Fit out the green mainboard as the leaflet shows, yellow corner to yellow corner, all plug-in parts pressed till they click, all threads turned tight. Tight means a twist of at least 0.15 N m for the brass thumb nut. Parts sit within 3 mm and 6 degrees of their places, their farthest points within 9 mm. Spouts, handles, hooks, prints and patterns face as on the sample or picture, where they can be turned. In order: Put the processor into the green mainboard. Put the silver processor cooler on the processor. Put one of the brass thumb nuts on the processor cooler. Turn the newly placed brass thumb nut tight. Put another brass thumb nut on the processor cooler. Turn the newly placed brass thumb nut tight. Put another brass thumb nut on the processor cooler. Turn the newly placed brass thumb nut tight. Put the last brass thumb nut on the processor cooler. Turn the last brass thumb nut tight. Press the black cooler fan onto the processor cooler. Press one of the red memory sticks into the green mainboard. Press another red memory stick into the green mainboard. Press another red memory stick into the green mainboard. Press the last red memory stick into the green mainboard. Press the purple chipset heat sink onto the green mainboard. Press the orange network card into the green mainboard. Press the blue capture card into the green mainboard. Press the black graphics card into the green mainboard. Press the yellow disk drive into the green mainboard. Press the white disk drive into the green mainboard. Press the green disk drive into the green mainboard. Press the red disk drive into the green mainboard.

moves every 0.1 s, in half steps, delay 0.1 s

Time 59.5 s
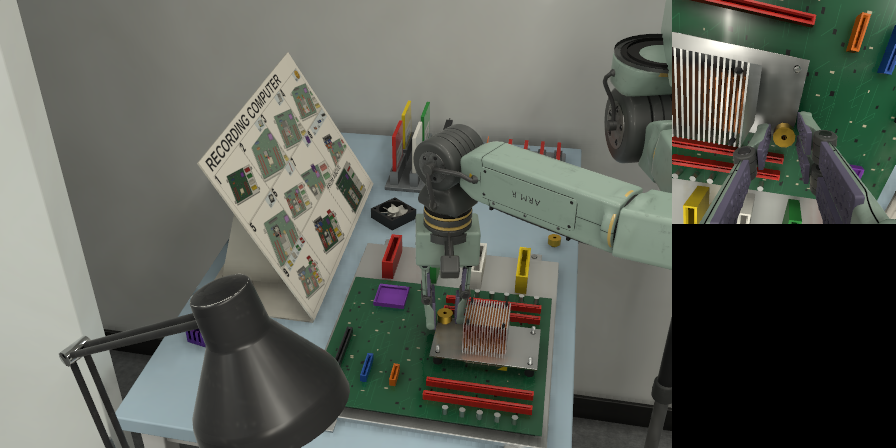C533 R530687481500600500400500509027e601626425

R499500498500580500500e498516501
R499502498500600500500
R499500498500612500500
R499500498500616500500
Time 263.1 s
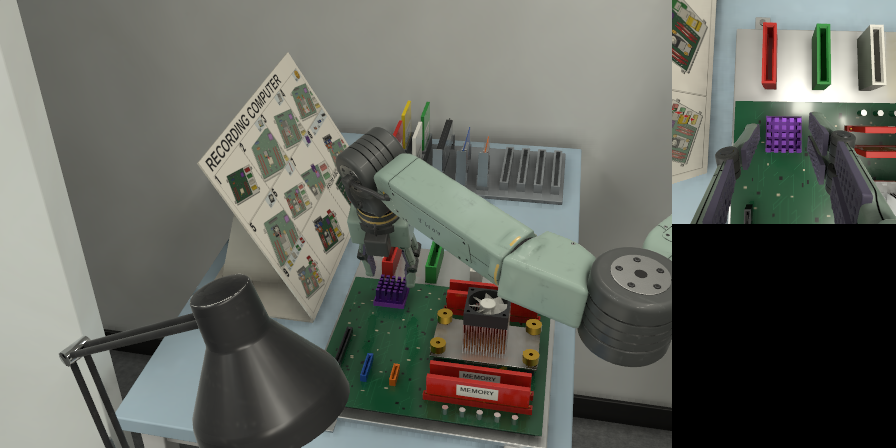C533 R512683502511593536597499475050e569636416

R500522500
R500524500
R500522500
R500518500
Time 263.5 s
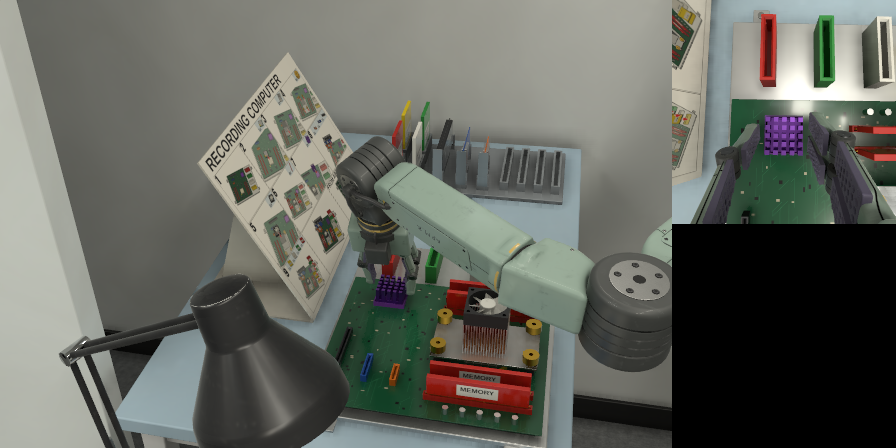C533 R512686502511593536597499475050e569638416

R500510500
hold
hold
R500500500500500500477
hold
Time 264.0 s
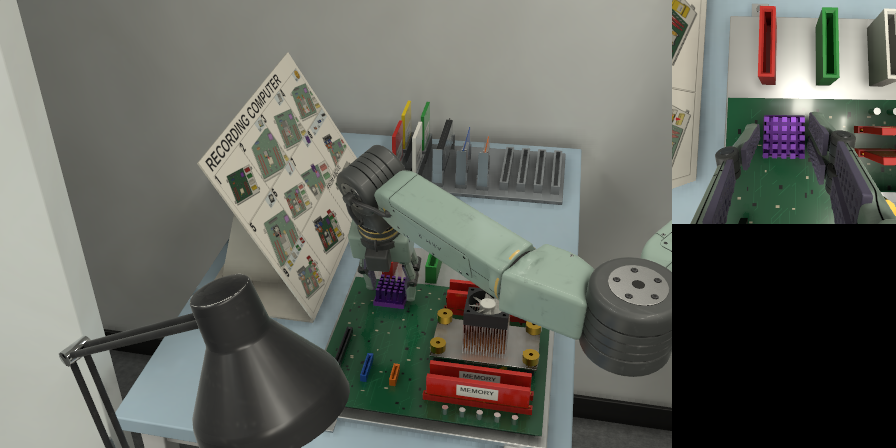C533 R512689502511593536597499475050e569639416

hold
hold
hold
hold
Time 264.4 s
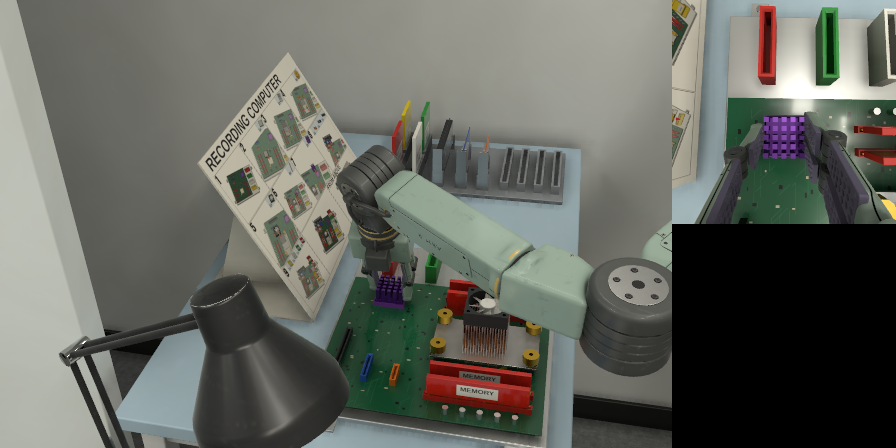C533 R512689502511593536597499475039e569639416

hold
hold
R500502500
R500504500
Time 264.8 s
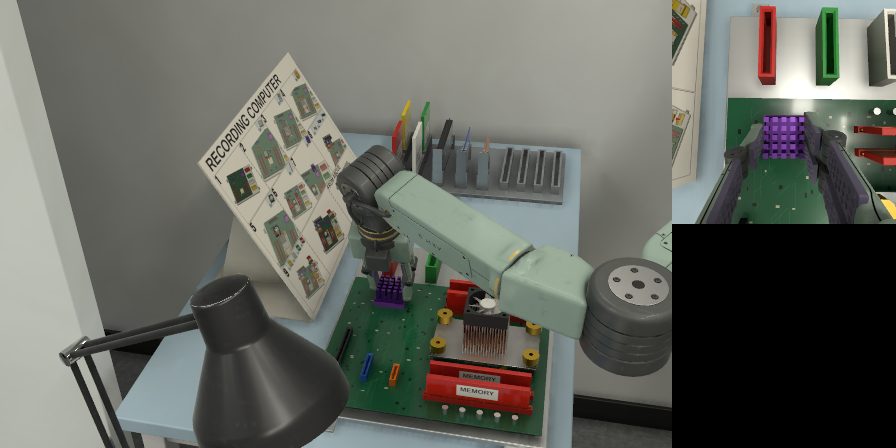C533 R512689502511593536597499475039e569639416

R500506500
hold
hold
R500500500
R500494500
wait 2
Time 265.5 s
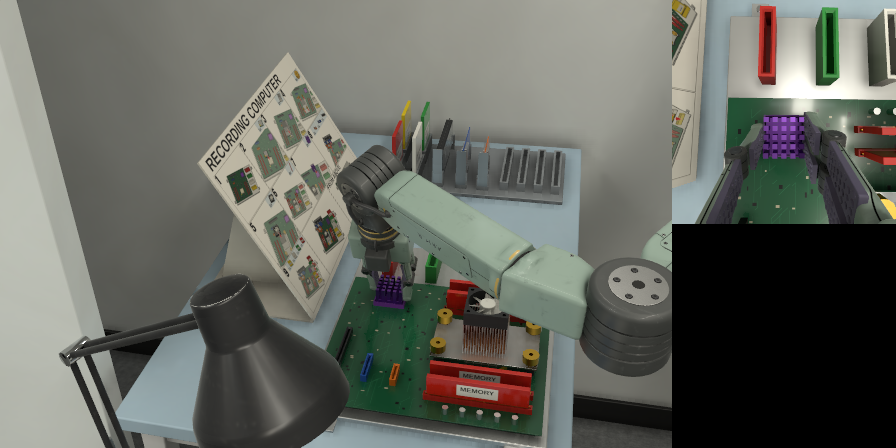C533 R512689502511593536597499475039e569639416

R500498500
hold
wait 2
R500494500
R500490500
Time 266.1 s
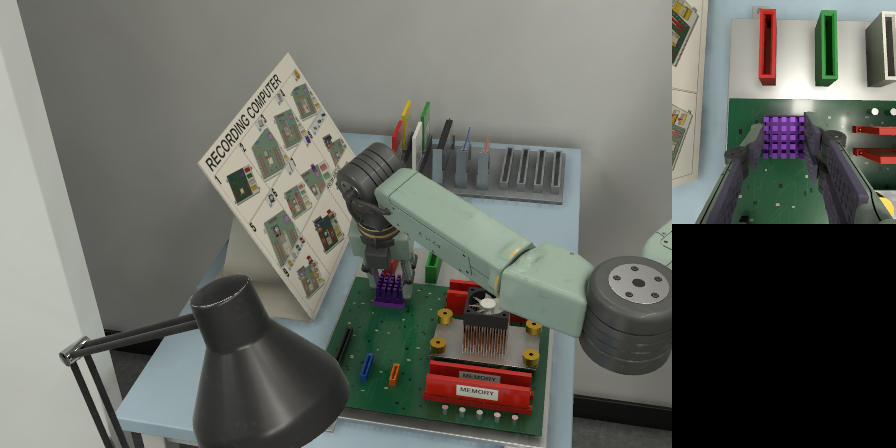C533 R512688502511593536597499475039e569639416

R500486500
R500488500
R500492500
hold
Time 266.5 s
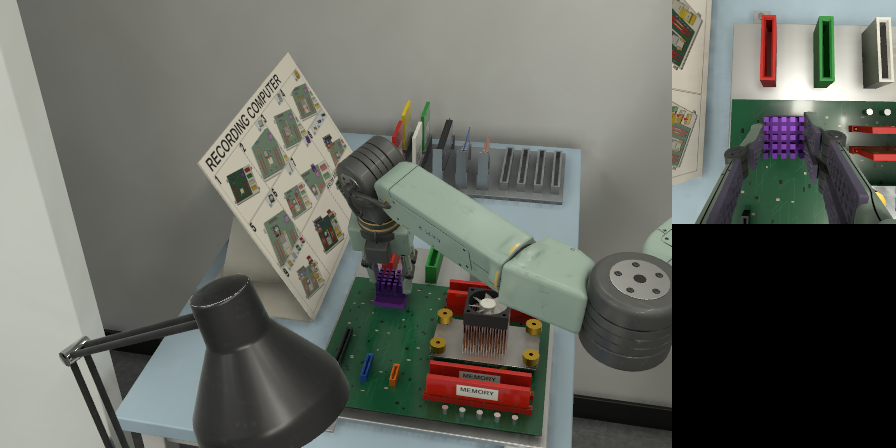C533 R512685502511593536597499475039e569638416

hold
hold
R500506500
R500514500500502500500
R500518500
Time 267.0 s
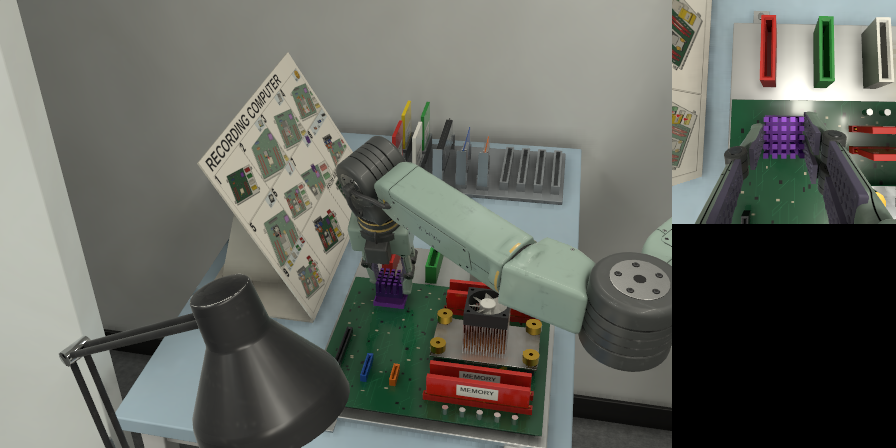C533 R512686502511593536597499475039e569638416

R500520500
R500522500
R500524500
R500534500
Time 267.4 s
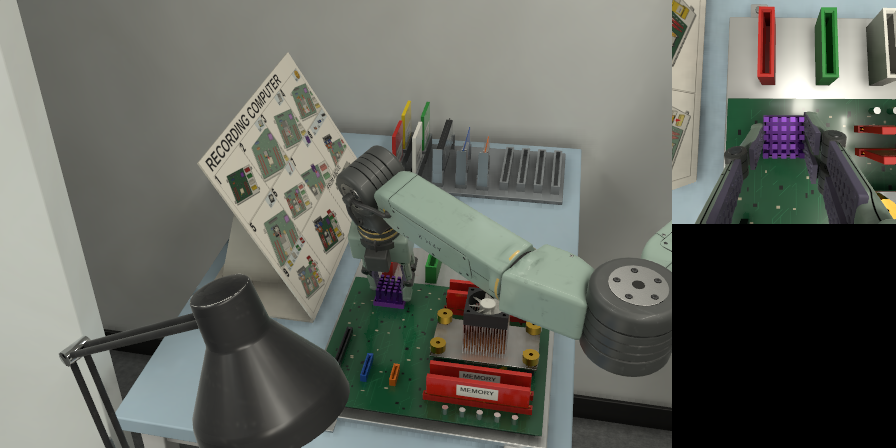C533 R512689502511593536597499474039e569640416

R500540500
R498540501
hold
hold
R500534500
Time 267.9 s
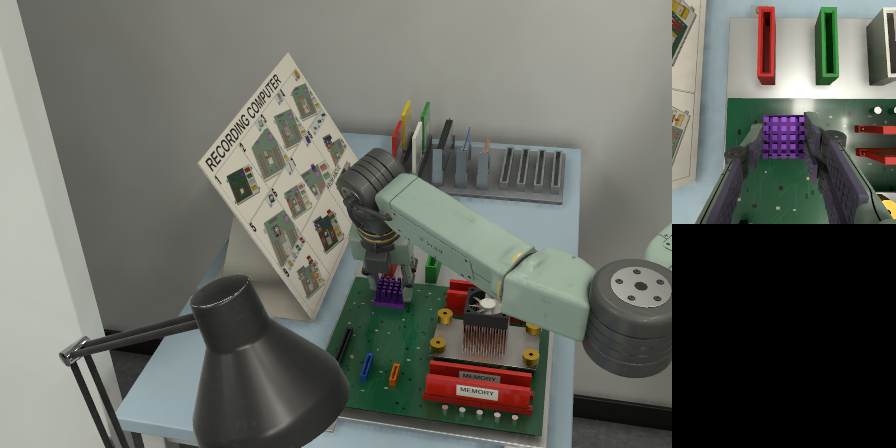C533 R512689502511592537597499474039e569640416

R500526500
R498518501
R498508501
R498500501
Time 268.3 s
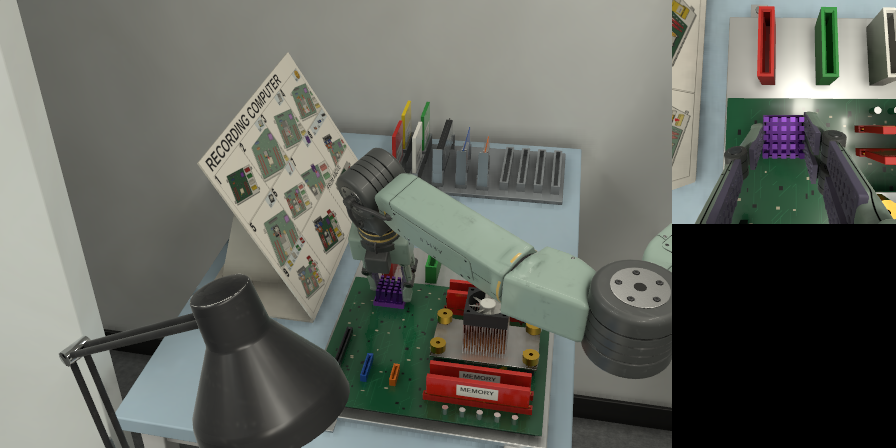C533 R512689502511592537597499474039e570640416

R498494501
R498492501
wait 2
R498492501498500501511
hold
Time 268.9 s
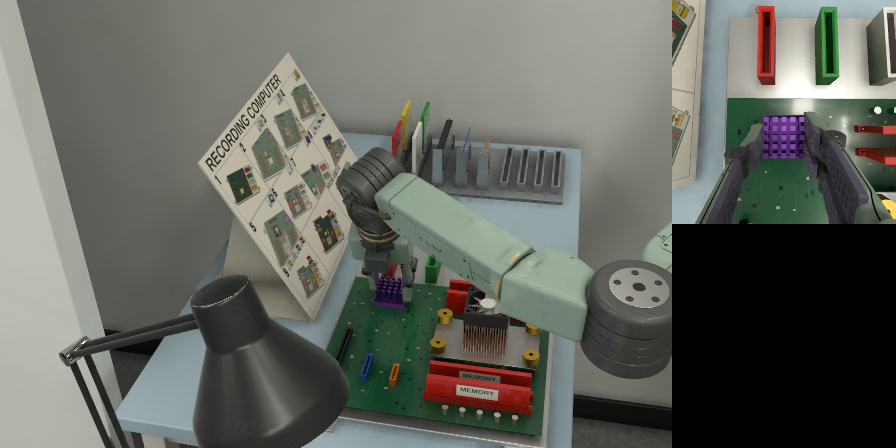C533 R512689502511592537597499474039e570640416

hold
hold
hold
hold
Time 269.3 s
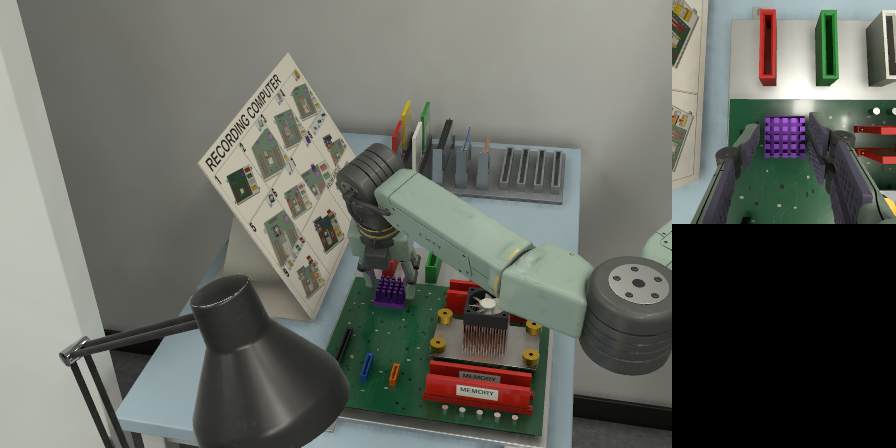C533 R512688502510593536597499474050e569639416

R502494499
R500484500
R505474509
R513470523498500501500
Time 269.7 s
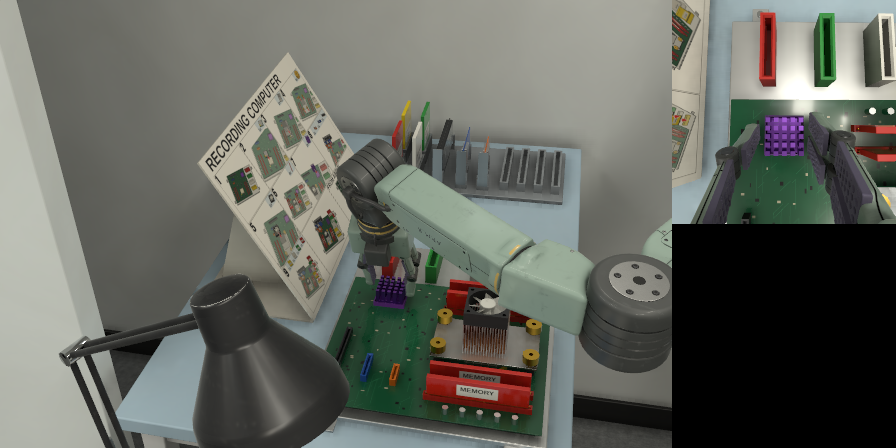C533 R512686502510593536597499474050e569638416

R524470547494500500474
R536474572492500501500
R546478588491500504500
R551480596491500504500
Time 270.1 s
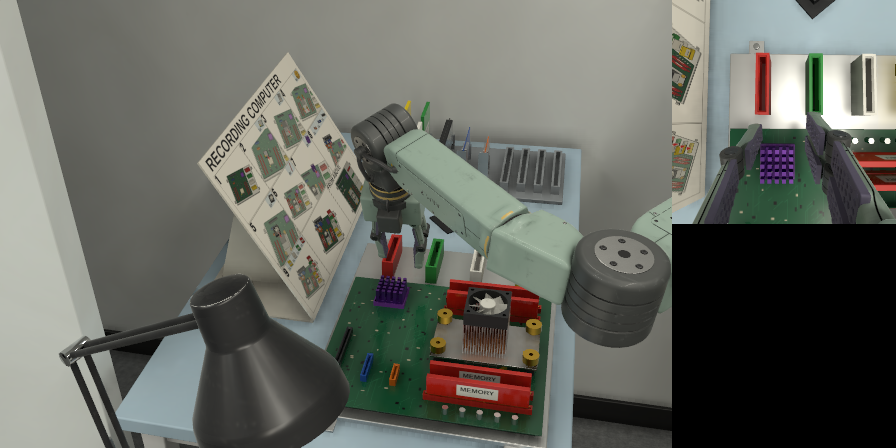C533 R518680513510594532597499474041e565633420

R550484594490500502500
R548486593490500502500
R549486597491500504500
R550488594491500504500
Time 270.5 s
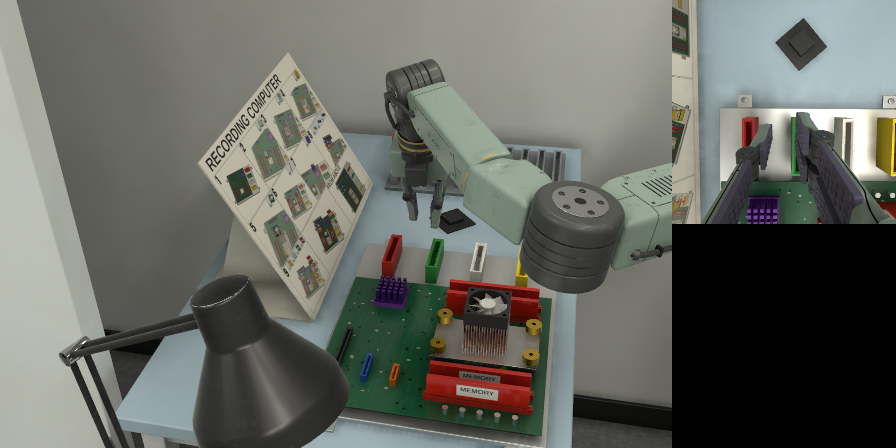C533 R528676534507597524597499475024e557625433

R552488598491500504500
R548490595490500502500
R551490596490500502500
R551490596491500504500e480480608
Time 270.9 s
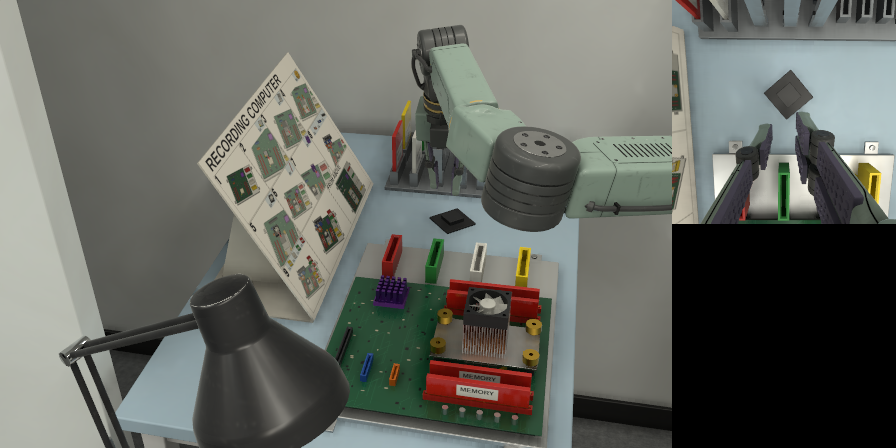C533 R539674555505599516597499475024e549618452

R550492594491500504500
R552492598491500504500
R548492595489500504500
R551494596489500504500
